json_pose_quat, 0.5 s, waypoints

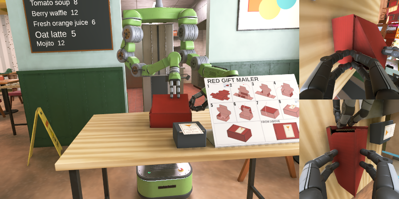R 450 21 135, 49 -10 -87, 85 -17 50, 54, tips 18 -35 146, 18 35 147, -18 35 146, -18 -35 146. L 487 113 84, -15 -76 -63, -14 -62 77, 0, tips 18 8 147, 18 -4 145, -18 0 144, -18 12 149. Base. Camera 1498 -201 368, -97 7 -22, 8 100 -4
{"right": {"position": [0.450, 0.021, 0.135], "rotation": [0.198, 0.748, 0.612, 0.163], "gripper": 0.054, "thumb": [0.018, -0.035, 0.146], "index": [0.018, 0.035, 0.147], "middle": [-0.018, 0.035, 0.146], "ring": [-0.018, -0.035, 0.146]}, "left": {"position": [0.487, 0.113, 0.084], "rotation": [0.426, 0.899, -0.093, -0.038], "gripper": 0.000, "thumb": [0.018, 0.008, 0.147], "index": [0.018, -0.004, 0.145], "middle": [-0.018, 0.000, 0.144], "ring": [-0.018, 0.012, 0.149]}, "base": [0.000, 0.000, 0.000]}

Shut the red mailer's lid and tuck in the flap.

{"right": {"position": [0.456, 0.020, 0.131], "rotation": [0.210, 0.745, 0.610, 0.172], "ring": [-0.018, -0.034, 0.147]}, "left": {"position": [0.484, 0.109, 0.071], "rotation": [0.420, 0.901, -0.094, -0.044], "thumb": [0.018, -0.001, 0.144], "index": [0.018, 0.002, 0.143], "middle": [-0.018, 0.002, 0.143], "ring": [-0.018, -0.006, 0.142]}, "base": [-0.001, 0.000, 0.000]}
